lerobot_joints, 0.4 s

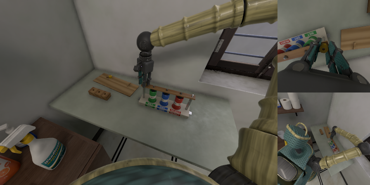R joints 139 40 45 119 -61 -68 126, 627 -173 1058, 0 0 -100, 93 37 0, 24. Torso joints 611. Base. Head -13 44. Camera 130 -20 1464, 71 -17 -69, -23 -97 0
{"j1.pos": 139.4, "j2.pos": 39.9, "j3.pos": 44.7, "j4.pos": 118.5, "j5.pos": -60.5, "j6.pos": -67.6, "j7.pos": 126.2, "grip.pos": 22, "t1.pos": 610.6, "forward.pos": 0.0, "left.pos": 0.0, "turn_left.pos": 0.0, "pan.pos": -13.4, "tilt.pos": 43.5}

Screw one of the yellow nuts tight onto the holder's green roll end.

{"j1.pos": 143.2, "j2.pos": 36.7, "j3.pos": 39.5, "j4.pos": 118.7, "j5.pos": -57.5, "j6.pos": -63.4, "j7.pos": 156.3, "grip.pos": 18, "t1.pos": 610.7, "forward.pos": -0.1, "left.pos": 0.0, "turn_left.pos": 0.0, "pan.pos": -13.4, "tilt.pos": 43.5}
